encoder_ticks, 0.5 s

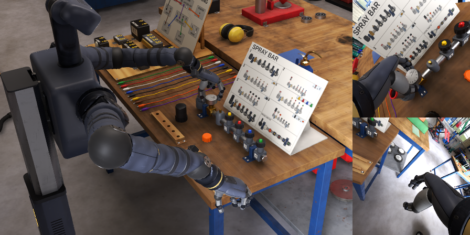R joints 35 120 -69 132 47 -24 63, 337 -467 982, 1 1 -100, 98 -18 0, 48, tips 15 15 125, 24 78 125, 6 78 126, -10 40 66, -21 39 59. L joints 59 35 -62 96 43 -72 40, 613 128 958, -1 0 -100, -97 25 1, 47, tips 15 -16 124, 23 -78 125, 6 -79 125, -9 -40 58, -22 -41 52. Torso joints 739. Base. Camera -231 -1348 1985, 35 76 -55, 89 -45 -5
2448,3412,1266,3555,2582,1770,2768,48,15,15,125,24,78,125,6,78,126,-10,40,66,-21,39,59,2721,2445,1344,3140,2538,1229,2498,47,15,-16,124,23,-78,125,6,-79,125,-9,-40,58,-22,-41,52,739,0,0,2048

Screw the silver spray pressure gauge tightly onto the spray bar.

2450,3413,1265,3558,2580,1768,2770,48,15,16,125,24,77,125,6,78,126,-10,40,66,-21,39,59,2711,2346,1347,3128,2343,976,2872,44,15,-18,124,23,-77,125,6,-77,125,-10,-40,67,-21,-39,60,739,0,0,2048
